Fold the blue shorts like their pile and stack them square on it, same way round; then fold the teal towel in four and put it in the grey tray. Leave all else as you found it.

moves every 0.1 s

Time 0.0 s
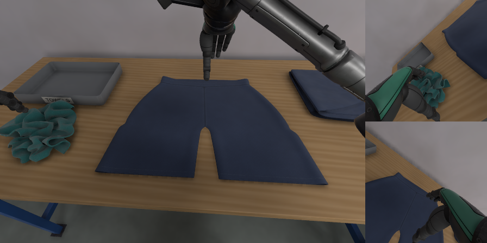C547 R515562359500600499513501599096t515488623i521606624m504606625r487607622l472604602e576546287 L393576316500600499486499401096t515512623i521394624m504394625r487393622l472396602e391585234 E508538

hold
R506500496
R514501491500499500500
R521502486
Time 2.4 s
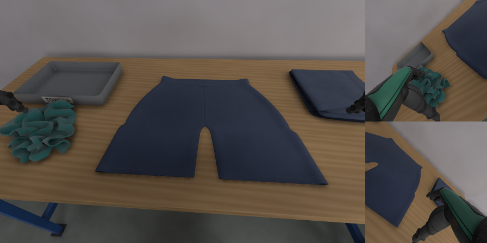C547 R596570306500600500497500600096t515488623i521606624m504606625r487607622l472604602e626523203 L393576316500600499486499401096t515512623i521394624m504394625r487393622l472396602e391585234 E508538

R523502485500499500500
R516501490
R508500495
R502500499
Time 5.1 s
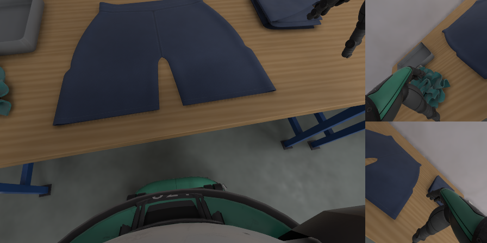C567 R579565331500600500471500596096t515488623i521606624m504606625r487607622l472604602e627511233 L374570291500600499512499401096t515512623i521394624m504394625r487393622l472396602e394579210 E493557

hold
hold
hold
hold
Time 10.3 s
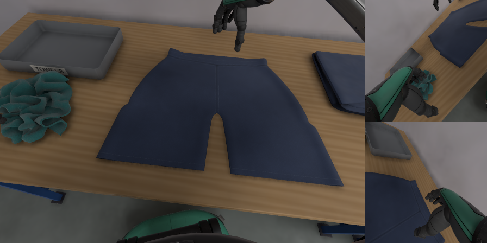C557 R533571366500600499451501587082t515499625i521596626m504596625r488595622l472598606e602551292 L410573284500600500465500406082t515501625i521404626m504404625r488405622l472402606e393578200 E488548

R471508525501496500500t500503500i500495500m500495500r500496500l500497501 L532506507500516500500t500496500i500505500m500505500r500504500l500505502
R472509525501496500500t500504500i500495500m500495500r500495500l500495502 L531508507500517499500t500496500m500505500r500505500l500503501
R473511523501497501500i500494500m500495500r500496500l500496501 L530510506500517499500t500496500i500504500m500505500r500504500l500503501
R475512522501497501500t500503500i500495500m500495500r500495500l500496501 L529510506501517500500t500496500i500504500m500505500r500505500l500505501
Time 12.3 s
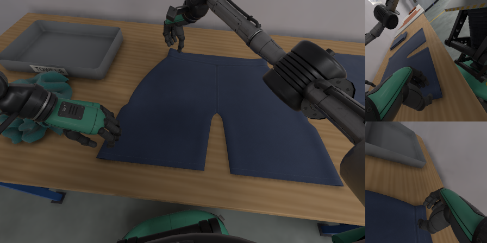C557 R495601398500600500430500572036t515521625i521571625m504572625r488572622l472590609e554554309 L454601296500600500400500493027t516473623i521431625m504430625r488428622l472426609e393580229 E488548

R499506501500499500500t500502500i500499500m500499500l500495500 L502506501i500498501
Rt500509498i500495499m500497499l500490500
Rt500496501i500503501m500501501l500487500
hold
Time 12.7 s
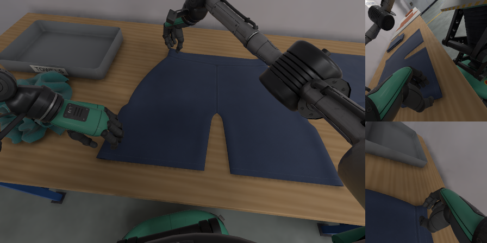C557 R494602398500600500430500571026t516528623i521568625m504569625r488571622l472580609e553554309 L455602296500600500400500497033t515477624i521429626m504429625r488429622l472426609e394580230 E488548

Rl500493500
hold
R500501500 L501501500
R501504500 L502504500
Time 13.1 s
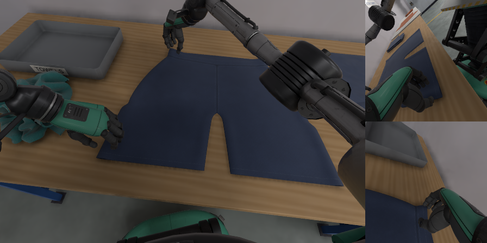C557 R495603398500600500430500571033t515523625i521571626m504571626r488571622l472574609e553554309 L455603296500600500400500497033t515477624i521429626m504429625r488429622l472426609e394581230 E488548

R501507499 L502506500
R501508499 L503508500
R501508499 L503509500
R501507499 L503508500
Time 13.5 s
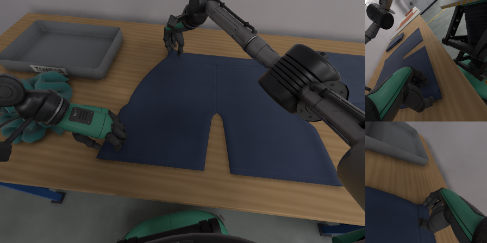C557 R495606398500600500430500571033t515523625i521571626m504571626r488571622l472574609e553556308 L456606297500600500400500497033t515477624i521429626m504429625r488429622l472426609e395581229 E488548

R501505499 L502505500
R501502500
hold
hold
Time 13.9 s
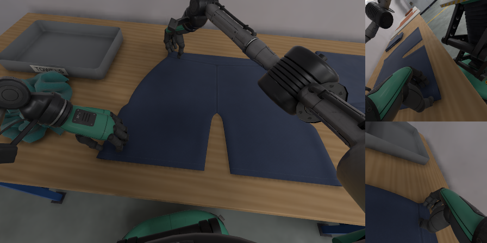C557 R495607398500600500430500571033t515523625i521571626m504571626r488571622l472574609e553556308 L457607297500600500400500497033t515477624i521429626m504429625r488429622l472426609e395582229 E488548

hold
R500501499 L500501500
R500502500 L500502500
R501502500 L500502499
hold
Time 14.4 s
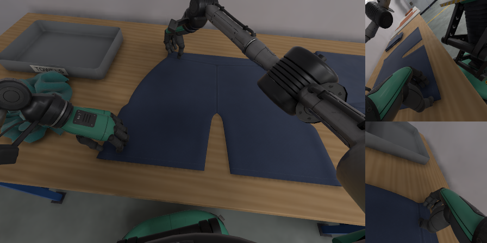C557 R495608398500600500430500571033t515523625i521571626m504571626r488571622l472574609e553556308 L457608296500600500400500497033t515477624i521429626m504429625r488429622l472426609e395582229 E488548

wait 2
R500501500 L500501500
R500503500 L500502500
L500502500
hold
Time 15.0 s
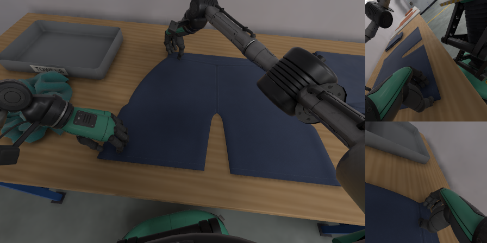C557 R495609398500600500430500571033t515523625i521571626m504571626r488571622l472574609e553557308 L457609297500600500400500497033t515477624i521429626m504429625r488429622l472426609e395582228 E488548

hold
R500501500
R500502500
R500502500 Lm500499500
Li500499499
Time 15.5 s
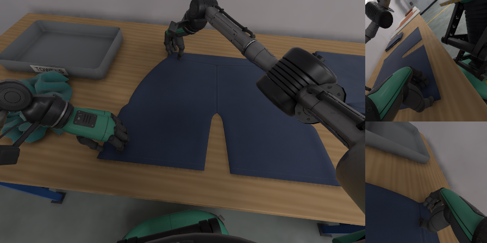C557 R495609398500600500430500571033t515523625i521571626m504571626r488571622l472574609e553557308 L457609297500600500400500497033t515477624i521429625m504429625r488429622l472426609e395582228 E488548

Rm500501500
hold
Rt500501500i500498500m500499500r500497500l500497500 Lt500498500i500501500m500502500r500502500l500502500
R500501499t500506499i500496499m500498500r500493500l500493500 L501500500t501495499m500501500r500504500l500504500
R501501499t501512497i500493498m500497499 Lt502482496i500508499m500504499
R502501498t502521494i500489497m500494498l500495500 L501500500t503468488i500516496m500508497r500503500l500503500
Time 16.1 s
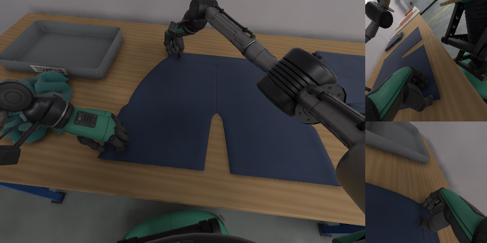C557 R495609398500600500430500571026t515528624i521567625m504569625r488566622l472568609e553557308 L457609297500600500400500497025t516471623i521431625m504431625r488432622l472430609e395582228 E488548

Rt503528490i500485496m500492498 L502500500t504462482i499521493m500511496r500502500l501503500
R501500499t503529487i499484495m500491497r500499500 L502500500t503472486i499518494m500511497r500504500l501504500
R501500499t502522489i499486495m500491498r500497500l500497500 L502500500t502486493m500508499r500505500l500505500
R501500498t502514493m500493498r500496500l500496500 L502500500t502489495m500505500r500505500l500505500
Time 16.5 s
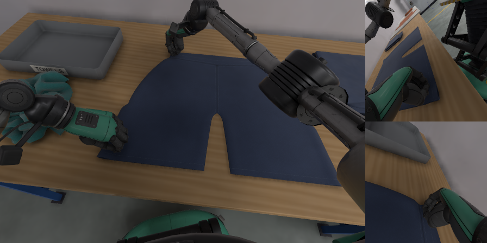C557 R496610397500600500430500571000t517551616i520558623m504559622r488563622l472565609e554558308 L457609297500600500400500497000t516446615i520441623m504443621r488436622l473434609e396582229 E488548

Rt502508497i500488497m500496500r500495500l500495500 Lt499521510i501496503m500496504l500503500
R502500499t499481508i501502502m500504503r500499500l501499500 L502500500i501498503m500496504
R502500499t499488506i501503501r500498500l501498500 L502500500t499517508i501499502m500498503r500502500l500502500
Rt500500501i500498499m500501501r500497500l500498500 L502500500t500501501i500499500m500499500r500504500l500504500
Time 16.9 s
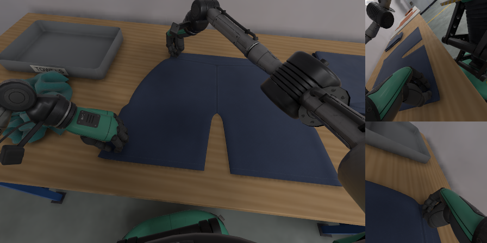C557 R496609397500600500430500571003t516541622i521559624m504559624r488560622l473562609e555558308 L458609297500600500400500497008t515464624i521441625m504441625r488439622l472437609e396583229 E488548

R501500499t499496503i500498501m500498501 L502501500t501487496i500503498m500502499r500505500l500505500
R501500498i500499501 L502501500t502479492i500507497m500504498l500504500
Rt499496503i500499501m500497501r500497500l500496500 Lt503475489i500512496m500506498
R502501498t500502501i500496500m500496500r500495500l500495500 L501500500t504471482i499517493m500509496
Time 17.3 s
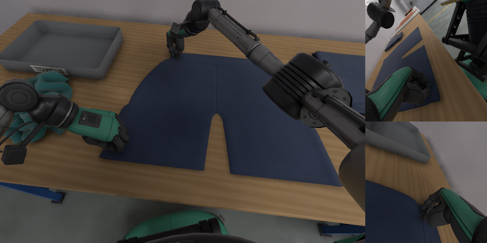C557 R497609396500600500430500571003t515540624i521558625m504557625r488557622l472559609e556559307 L459609297500600500400500497000t516452621i521443624m504444623r488444622l472442609e396583229 E488548

Rm500496500l501495500 L502500500t505471481i499519492
Rt500504500i500495500m500495500r500495500l501495500 Lm501507497r500501500l500501500
Rt500505500i500495500m500496500r500495500l500495500 Lt499512507i498500502m500500503r500505500l500505500
Ri500495500m500495500r500495500l500495500 Lt498522513i496494505m500498504
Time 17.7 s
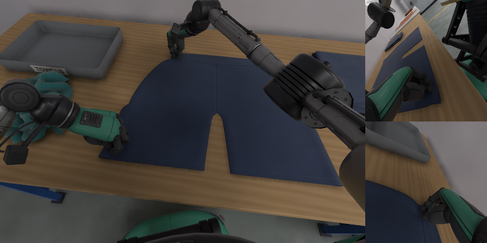C557 R497609396500600500430500571000t515543625i521555626m504553625r488551622l473553609e557559307 L459609297500600500400500497000t517432610i524455620m504450621r488445622l472443609e396583230 E488548

Rt500504500i500494499m500495500 Lt498522513i496494504m500499503r500505500l500505500
Ri500494498m500497499 Lt500517509i498502501m500502501r500505500l501505500
Rt502520493i499487495m500494497 Li499503500m500503501
Rt505536482i498479490m501490494 Lt501515508i499504500m500504501
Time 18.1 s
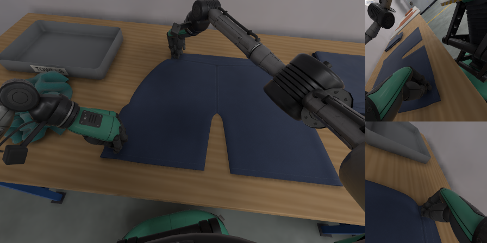C557 R497609396500600500430500571000t515544625i521551626m504549625r488547622l472549609e557559307 L459609297500600500400500497000t514438617i522448626m503451625r488452622l472450609e396583230 E488548

Rt507547471i497473486m501487493 Li499505499m501501500l500501500
Lt503500500i498512495m501506497
R500500500t508542473 L500500500t505482489i496525489m502511494
Rt508541473 L500500500t507473481i495530485m502514492
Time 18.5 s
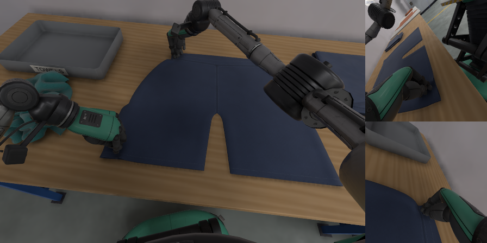C557 R497609396500600500430500571000t514550624i522552626m505549625r488547622l472549609e557559307 L459608297500600500400500497000t514438618i523448626m503452626r488453622l472451609e396583230 E488548

Lt507475483i495527486
R500500500 Li496526486
hold
Lt507476483
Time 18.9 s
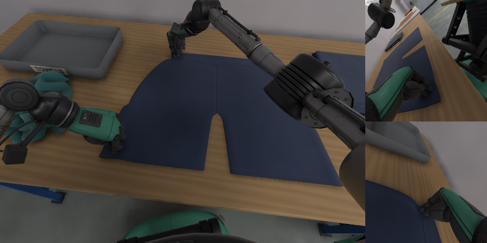C557 R497609396500600500430500571000t514550623i522551626m504549625r488547622l472549609e557559307 L459608297500600500400500497000t514436617i522450625m504455624r488453622l472451609e396583230 E488548

hold
hold
R501497500 L500496500
R501493500 L501493500
R502489500 L502490500
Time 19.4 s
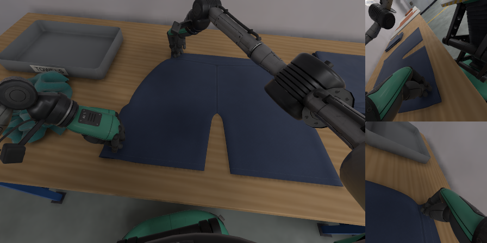C557 R497608396500600500430500571000t514550623i522551626m504549625r488547622l472549609e557559307 L459608297500600500400500497000t513436617i522451625m504458623r488453622l472451609e396583230 E488548

R502488499 L502488500
R501489499 L501489499
R501491499 L501491499t501520508i499499500m500492503r500496500l500498500
Lt501521508i500499499m499492502l500496500
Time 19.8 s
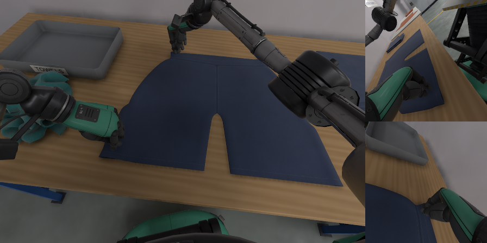C557 R498603396500600500430500571000t514550623i522551626m504549625r488547622l472549609e559558308 L460603297500600500400500497000t513436617i522450626m504458622r488452622l472451609e396582232 E488548

Rt501493501i499499499m500501500r500504500l500504500 Lt500521508i500500498m499491502
R500500500
Rt500494500i500499500m499502501 Lt499521506i501499498m498492503
R500499500t501507496i500493498m499500500 L500499500t499521508
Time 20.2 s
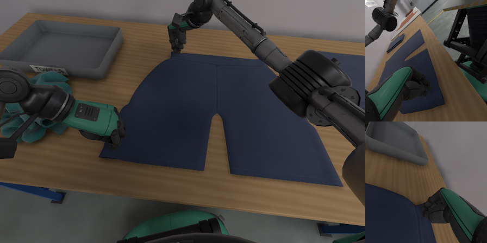C557 R498603396500600500430500571000t515544624i522553626m504549625r488551622l472553609e559558308 L460602297500600500400500497000t514437618i523451623m504456621r488449622l472448609e396582232 E488548

Lt499517506i501500498m498493503
Rt500501499i500497499m499501500 Lt498514507i501499500
Rt500499500 Lt498514504
Lt497514505i501498501
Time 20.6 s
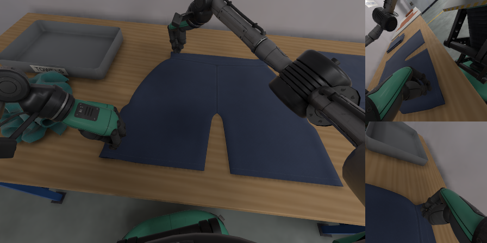C557 R498603396500600500430500571000t514544623i523552626m503549625r488551622l472553609e559558308 L460602297500600500400500497000t514441620i524452621m503454621r488449622l472447609e396582232 E488548

Rt500502499 Lt497515505i501498501
Rt500502499 Lt497513505m499495502
Lt497513505i502499501l500499500
Rt500498500i500501500m500503501r500502500l500502500 L501500500t496516505i502499500m499493502r500498500l500498500
R501500499500499500500t500494500i500504500m500506501r500505500l500505500 Lt496521507i502492502m499490503r500495500l500495500
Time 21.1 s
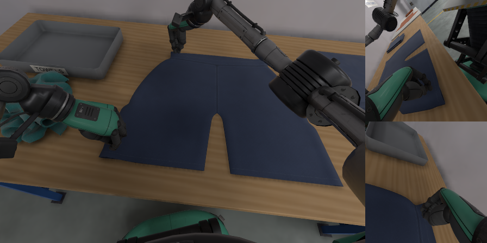C557 R498603396500600500430500571000t514543623i523552626m503551625r488552622l472554609e559558308 L460602297500600500400500497000t515444621i525452621m503453621r488448622l472446609e396582232 E488548

Rt500489501i500509501m500509501r500508500l500507500 L500500501t496523506i501488502m499487503r500496499l500494500
R502501499500499500500t500493500i500506500m501505500r500505500l500505500 L500501501t495520505i501491502m499490503r500495500l500495500
R502501498500499500500t500492501i499508500m501507500r500507500l500507500 L501501501t496519503i501491501m499488502r500495500l500493500
R502501498500498500500t500496500i499503499m501504499r500504500l500504500 L501501501t499504500i499500500m501498500r500498500l500499500
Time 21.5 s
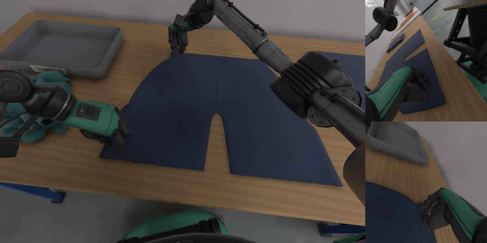C557 R499603395500600500429500570009t514535623i522559626m504558626r488559622l472560609e560558307 L460603297500600500400500497008t510464626i526441624m502441624r488442621l472440609e396582233 E488548

R502500498t501493501i499506500m500507500r500507500l500507500 L501500501t501506499i498496500m501495500r500494500l500494500
R502500498500499500500t501496500i500503500m500504500r500504500l500504500 L501500501t502502499i498499501m501498501r500497500l500498500
R501500498500498500500t501493500i500507500m500507500r500507500l500507500 L501501501t502508499i499493501m500493501r500492500l500492500
R502500498t501497501i499503500m500503500r500503500l500504500 L501501501t502502500i498498501m500499501r500498500l500498500
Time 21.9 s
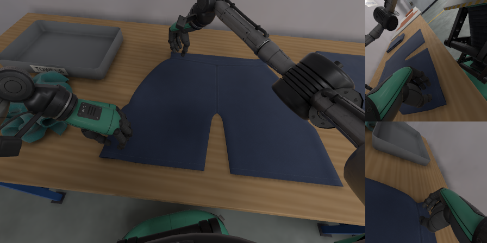C557 R499604394500600500427500568024t515527624i522566626m504566625r488567622l472568609e561558307 L461603298500600500400500497020t512470625i524436624m503435625r488436621l472433609e397582233 E488548

R502500498500499500500t500493501i499507500m500507500r500507500l500507500 L501501501t502506499i498494500m500494500r500494500l500494500
R502501498500498500500t500497501i499503500m500503500r500503500l500503500 L501501501t501502499i498498500m501498500r500498500l500498500
R502501498t500493500i500507500m500508500r500508500l500508500 L501501501t501508499i499492500m501493500r500492500l500493500
R503501499500498500500t500499500i500501500m500501500r500501500l500501500 L501500501t501503500i499498501m500498500r500498500l500498500
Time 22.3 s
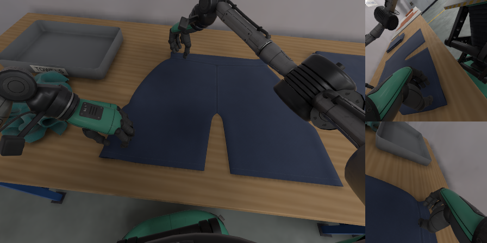C557 R500604394500600500425500566037t515521625i521572626m504573625r488573622l472575609e562559307 L461604298500600500400500497030t514476624i522431625m504430625r488430621l472428609e397583233 E488548

R502500498t500494500i500506500m500506500r500506500l500506500 L501500501t501507500i499493500m500493500r500493500l500493500
R502500498500499500500t500499500i500501500m500501500r500501500l500501500 L501501501t501503500i499497500m500497500r500497500l501496500
R502501498500498500500t500493500i500507500m500507500r500507500l500507500 L501501501t501508500i499492500m500492500r500491500l501491500
R502501498t500499500i500501500m500501500r500501500l500501500 L501501501t501503500i500497500m500498500r500497500l500498500
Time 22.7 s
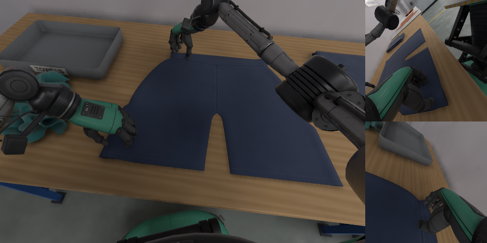C557 R501605393500600500423500564045t515517625i521577626m504577626r488578622l472580610e563559306 L462604299500600500400500497043t515482624i521424625m504424625r488423621l473421610e398583234 E488548

R502501498500499500500t500493500i500506500m500506500r500506500l500506500 L501500501t500507500i500493500m500493500r500493500l500494500
R501500499500499500500t500498500i500501500m500501500r500501500l501501500 L501500501t500503500i500498500m500498500r500498500l500498500
R501500499500498500500t500493500i500507500m500507500r500507500l501507500 Lt500508500i500493500m500492500r500493500l500493500
R501500499t500499500i500502500m500501500r500502500l500501500 L501501501t500503500i500498500m500498500r500498500l500498500
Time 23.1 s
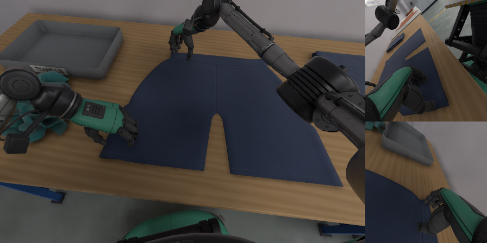C557 R502605393500600500422500563052t515513625i521580626m504580626r488581622l473583610e564560306 L462604299500600500400500497051t515487624i521420625m504420625r488419622l472417610e398583234 E488548

R502500499t500494500i500507500m500507500r500507500l500506499 Lt500507500i500493500m500493500r500493500l500493499
R501500499t501492500i500507500m500507500r500507500l500505499 Lt500507500i500492500m500493500r500493500l500493499
hold
Ri500503499l500503499
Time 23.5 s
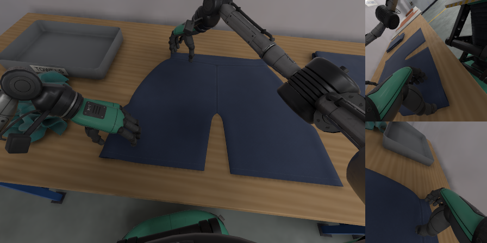C557 R502605392500600500422500563070t515505625i521589626m504589626r488590622l472591609e564560306 L462604300500600500400500497069t515495625i521411625m504411625r487411622l472408608e398583235 E488548

R500499500500499500500 Li500499500
hold
hold
R500501500 L500501500
R500503500 L500503500
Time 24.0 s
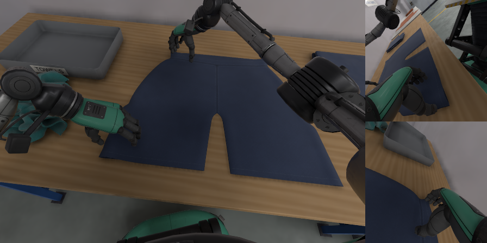C557 R502605392500600500421500562071t515503625i521589625m504589626r488590622l473588609e564560306 L462605300500600500400500497070t515496624i521410625m504411625r487410622l472408608e398583235 E488548

R500505499 L500505500
R500505499 L500505500
R500505500 L500505500
R500505500 L500505500
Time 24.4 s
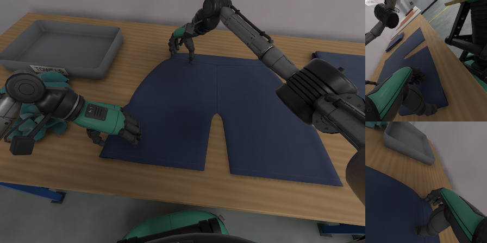C557 R502607392500600500422500562071t515503625i521589625m504589626r488590622l473588609e564561306 L462607300500600500400500497070t515496624i521410625m504411625r487410622l472408608e398584234 E488548

R500505500 L500505499
R500504500 L500504499
R500502499
hold
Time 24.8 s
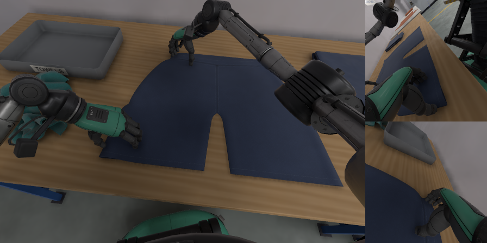C557 R502609392500600500421500562071t515503625i521589625m504589626r488590622l473588609e563561306 L462609300500600500400500497070t515496624i521410625m504411625r487410622l472408608e398584233 E488548

Rt500501500i500497501m500499500r500496500l499500500 L500500500
R500500500t500506500i500495500m500498499r500493500l499497500
Rt500511500i500492500m500496499l500498500 Lt500498500i500503500m500502500r500502500l500502501
Rt500516500i500491500m500495500l500499499 L501500500t500494500i500504500r500506500l500506501
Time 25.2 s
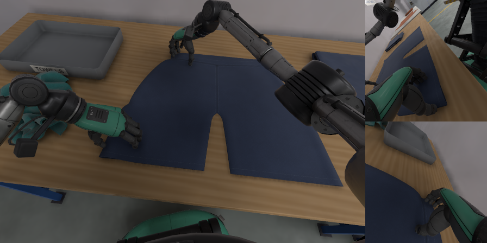C557 R502609392500600500422500562066t516506625i521586625m504588625r488585622l473584611e563561306 L462609300500600500400500497070t515496624i521410625m504411625r487410622l472408608e398584233 E488548

R501500499t500515499i500490500m500493500r500496500l499499498 Lt501487500i500508500m500504500l500506501
Rt500511498i500491499m500492500r500493500l499496498 L501500500t501481499i500511500m500506500r500506500l500506500
R502500499i500493499m500493499r500492500l499496499 L502500500t501483499i500511500m500507500r500505500l500503499
R502500499t500499500i500498500m500497500r500496500l500498499 Lt500486498i500510500m500509500r500507500l500505498
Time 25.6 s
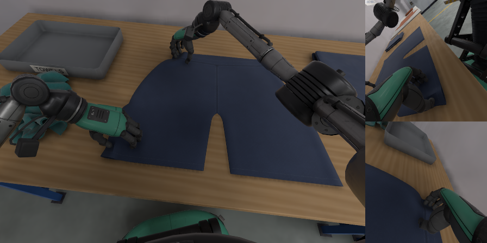C557 R503609392500600500421500562039t516524623i521574625m504579625r488577622l473579609e564562305 L463609300500600500400500497045t516478624i521421625m504416625r488418622l473418610e399584234 E488548

Rt500494501i500503501r500501500l500502500 L501500500t500494499i500508500m500509500r500509500l500507499
R501500499t499491501i500506501m500502501r500504500l500504500 L501500500t500498500m500508500r500509500l500508500
R501500499t499495500i500503500m500499500r500501500l500501500 L502500500t500501501r500507500l500506500
R502500499m500498500 Lt500504501i499500500m500502500r500502500l500502500
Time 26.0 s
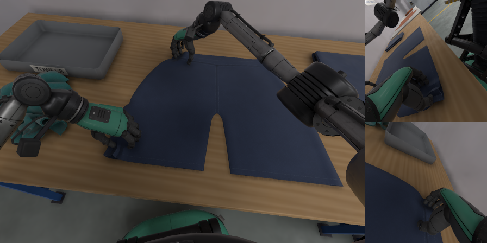C557 R503609392500600500422500562047t515517624i521578626m504580625r488579622l472581610e565562305 L463608300500600500400500497032t516474624i521428625m504425625r488428622l473426609e399584234 E488548

Rt500502500i500497500r500497500l500499500 L501500500t499505501i500498500r500498500l500498500
R501500499t500503500i500498500m501500500r500495500l500495500 L501500500t499507500i500497500r500496500l500496500
R501500498t501510499i500495500m500499500 L502500500t499503500i500499500m500502500r500499500l500499500
Rt501516498i500492499m500497500r500496500l500495500 Lt500501500m500503500
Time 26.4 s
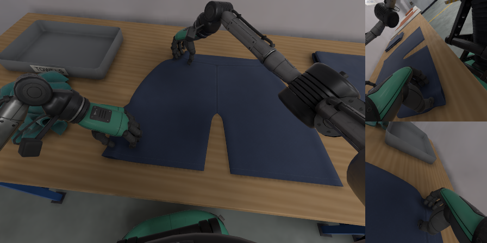C557 R503609391500600500422500562044t515518624i521577625m504578625r488575622l472578610e566562305 L464608300500600500400500497038t515479624i521427625m504426625r488426622l473424609e399584234 E488548

R502500499t501517497i500491499m500495500 L502500500t500497500i500502500r500503500l500503500
Rt501513497i500491498m500494499r500497500l500497500 Li500501500m501500500r500505500l500505500
R501500499t501509498i500493499m500494499r500495500l500495500 L501500500t501490499i500504500m500502500r500505500l500505500
Rt500505499i500494499m500494499r500495500l500494500 Lt501484497i500507499m500504499r500504500l500504500
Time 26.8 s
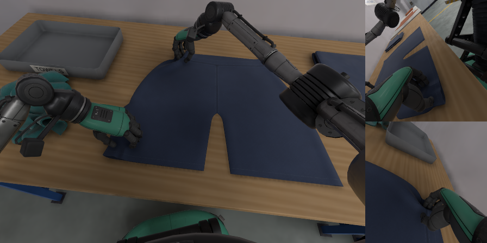C557 R504609391500600500422500562017t516537621i521566624m504572624r488570622l472572610e566563305 L464608300500600500400500497033t515476624i521429625m504428625r488431622l472429609e399584234 E488548

Rt500501500i500497500r500495500 Lt501483496i500508498m500505499r500503500l500503500
Rt499497501m500498500r500496500l500496500 Lt501489497i500507499m500505499r500504500l500503500
Rt499495502i500501501m500499501r500496500l500497500 Lt500499500i500503500m500503500r500504500l500504500
Rt499494502i500502501m500500501 Lt499515504i500494502m500498501r500496500l500496500
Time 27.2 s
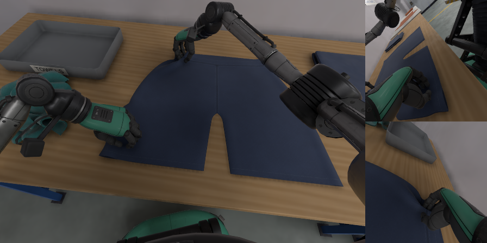C557 R504609391500600500422500562015t516536622i521563624m504568624r488565622l472567610e566563305 L465609300500600500400500497010t516461621i521437624m504433624r488435622l472433609e400584234 E488548

Rt499495502l500498500
Rm500499500r500499500 Lt499512502m500497501
Rt500498501l500498500 Li500496500
Rr500499500 Lm500498500
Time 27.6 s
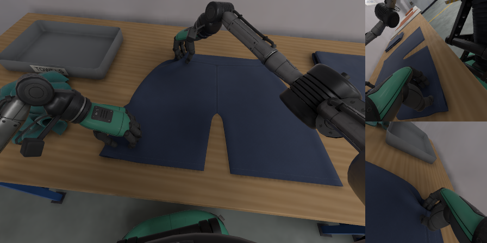C557 R504609391500600500421500562020t515532624i521565625m504568625r488563622l472565610e566563305 L464608300500600500400500497029t515475624i521432625m504431625r488430622l472428609e400584234 E488548

Rt500498500 Lt500502500i500497500
L500497500
L500494500500500499500
L500493500
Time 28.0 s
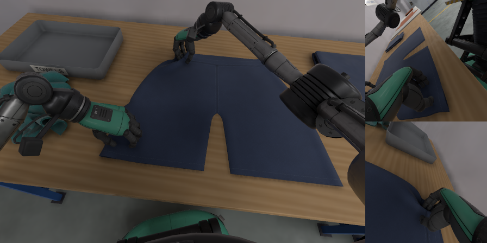C557 R504609391500600500421500562021t515530624i521565625m504568625r488562622l472564610e566563305 L464607300501600500400501497032t515477624i521429625m504429625r488430622l472428609e399584235 E488548

L500493500500500499500t500501500i500499500m500499500r500498500l500498500
L500495500500500499500
L499498499500500499500t500503500i500497500m500497500r500496500l500496500
L499500499500500499500t500503500i500498500
